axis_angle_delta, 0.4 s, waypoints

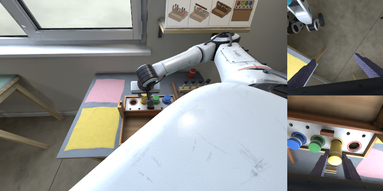R 399 -304 108, 33 -27 -91, 64 77 0, 42. L 341 371 262, 0 0 -100, 0 100 0, 128. Base. Head -42 50. Camera 127 -52 550, 48 -43 -77, -67 -74 0

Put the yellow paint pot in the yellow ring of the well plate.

right position: 0.0 0.1 -0.9; rotation: -0.78 0.63 0.02 0.4; gripper: 3.6
base: 0.0 0.0 0.0
